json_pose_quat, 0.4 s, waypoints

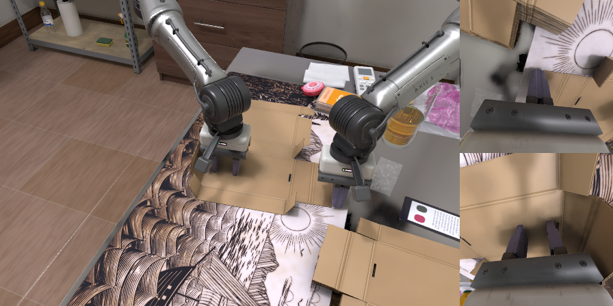R 622 -32 16, 0 0 -100, 9 -100 0, 36. L 641 209 18, 17 2 -99, 9 -100 -1, 0. Base. Camera 1160 153 605, -68 -22 -70, -31 95 0
{"right": {"position": [0.622, -0.032, 0.016], "rotation": [0.000, -0.999, -0.044, 0.001], "gripper": 0.036}, "left": {"position": [0.641, 0.209, 0.018], "rotation": [0.007, -0.995, -0.044, -0.085], "gripper": 0.000}, "base": [0.000, 0.000, 0.000]}

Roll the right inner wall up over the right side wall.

{"right": {"position": [0.621, -0.033, 0.008], "rotation": [0.001, -0.999, -0.042, 0.000]}, "left": {"position": [0.640, 0.204, 0.026], "rotation": [0.001, -0.995, -0.044, -0.087]}, "base": [0.000, -0.001, -0.001]}
